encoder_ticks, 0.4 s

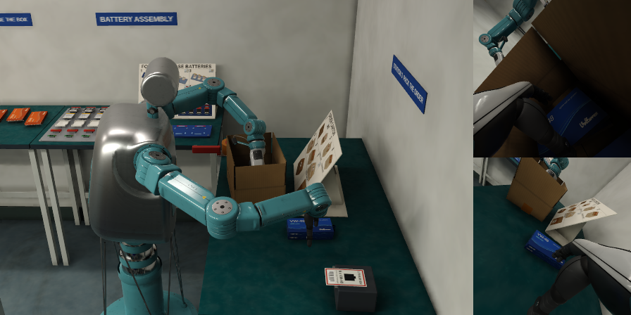R joints 83 56 -64 70 109 -76 -60, 578 -350 96, 0 0 -100, 37 93 0, 96, tips 15 -13 123, 21 105 124, 4 106 126. L joints 109 33 -110 101 114 -40 -37, 479 47 67, 3 1 -100, 2 100 1, 96, tips 15 10 124, 21 -104 125, 4 -104 125. Torso joints 221. Base. Camera 122 -1689 1066, 14 88 -45, 99 -16 -1
2993,2689,1316,2844,3284,1183,1366,96,15,-13,123,21,105,124,4,106,126,3292,2424,791,3201,3342,1588,1627,96,15,10,124,21,-104,125,4,-104,125,221,0,0,2048

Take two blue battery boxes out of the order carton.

2993,2689,1316,2843,3284,1183,1366,96,15,-13,123,21,106,125,4,106,126,3286,2418,774,3199,3347,1600,1623,87,15,1,125,21,-96,126,4,-97,125,221,0,0,2048
